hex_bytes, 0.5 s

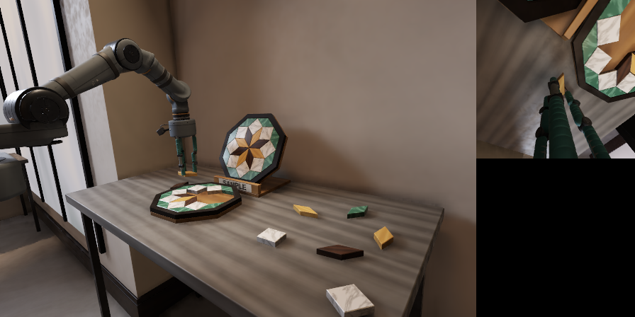R -218 249 1019, 0 100 1, 60 1 -80, 41. Base. Camera 317, -1 21 98, 100 6 0

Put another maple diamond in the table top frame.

634CD77E57FD810C35B37800800800
